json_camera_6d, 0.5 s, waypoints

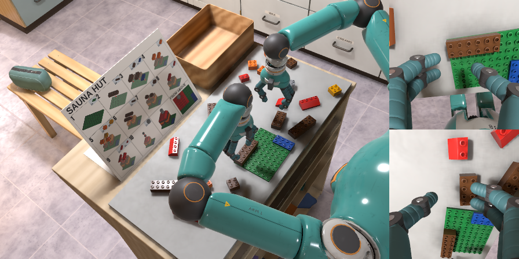R 257 -93 1281, 13 58 80, 89 29 -36, 44, tips 0 -31 146, 12 30 146, -12 30 146. L 138 56 1180, 13 59 80, 75 -59 31, 40, tips 0 32 145, 12 -26 146, -12 -26 146. Base. Camera 1951, -13 -59 -80
{"right": {"position": [0.257, -0.093, 1.281], "rotation": [0.437, -0.760, 0.482, 0.890, 0.286, -0.356], "gripper": 0.044, "thumb": [0.000, -0.031, 0.146], "index": [0.012, 0.030, 0.146], "middle": [-0.012, 0.030, 0.146]}, "left": {"position": [0.138, 0.056, 1.180], "rotation": [-0.653, -0.557, 0.513, 0.746, -0.587, 0.313], "gripper": 0.040, "thumb": [0.000, 0.032, 0.145], "index": [0.012, -0.026, 0.146], "middle": [-0.012, -0.026, 0.146]}, "base": [0.000, 0.000, 0.000]}

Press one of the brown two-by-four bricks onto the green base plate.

{"right": {"position": [0.275, -0.056, 1.278], "rotation": [0.437, -0.759, 0.483, 0.890, 0.284, -0.358], "gripper": 0.044, "thumb": [0.000, -0.030, 0.145], "index": [0.012, 0.030, 0.146], "middle": [-0.012, 0.030, 0.146]}, "left": {"position": [0.039, 0.112, 1.178], "rotation": [-0.528, -0.641, 0.557, 0.840, -0.492, 0.229], "gripper": 0.043, "thumb": [0.000, 0.031, 0.146], "index": [0.012, -0.030, 0.147], "middle": [-0.012, -0.030, 0.147]}, "base": [0.000, 0.000, 0.000]}
